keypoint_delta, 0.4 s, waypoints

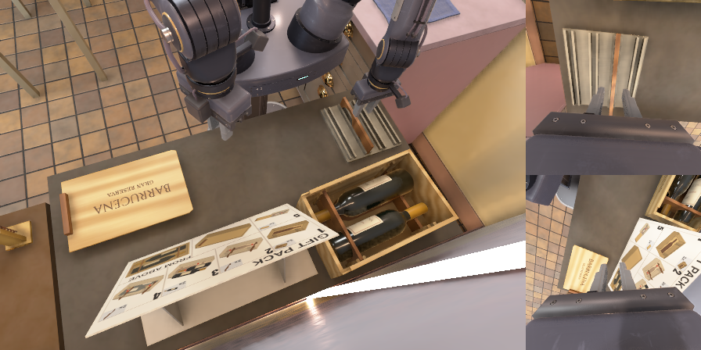R -59 469 297, 0 100 0, 75 0 -66, 22. L 319 722 526, 0 100 0, -94 0 -35, 32. Base. Camera 1625, 4 92 40, 100 -4 0

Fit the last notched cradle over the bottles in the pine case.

R501500500 L499557502500499498500499498 B500500500
